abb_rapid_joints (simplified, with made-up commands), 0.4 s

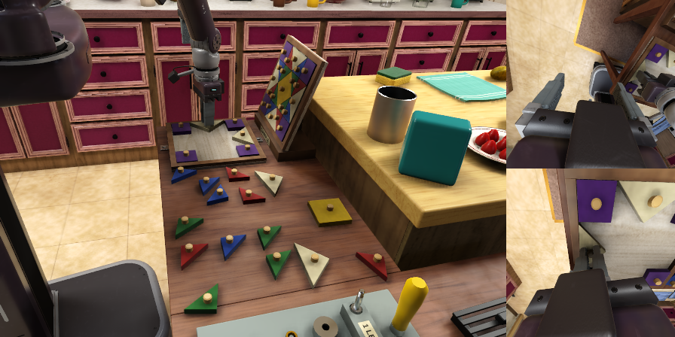R joints -36 66 18 69 0 26 35, 430 84 35, 0 0 -100, 3 -100 0, 12. L joints 14 30 27 93 1 29 -14, 449 283 196, 1 0 -100, 0 -100 0, 94. Torso joints 798. Base. Camera 132 -820 502, 37 74 -55, 91 -42 5
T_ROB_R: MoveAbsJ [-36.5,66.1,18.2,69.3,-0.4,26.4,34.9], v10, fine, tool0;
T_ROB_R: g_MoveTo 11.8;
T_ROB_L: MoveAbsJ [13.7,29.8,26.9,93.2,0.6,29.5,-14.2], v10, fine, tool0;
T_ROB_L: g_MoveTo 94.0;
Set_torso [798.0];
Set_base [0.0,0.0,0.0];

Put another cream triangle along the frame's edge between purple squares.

T_ROB_R: MoveAbsJ [-36.5,66.4,18.2,69.1,-0.4,26.4,34.8], v10, fine, tool0;
T_ROB_R: g_MoveTo 26.8;
T_ROB_L: MoveAbsJ [13.7,29.8,26.9,93.2,0.5,29.5,-14.2], v10, fine, tool0;
Set_base [-0.2,0.0,0.0];
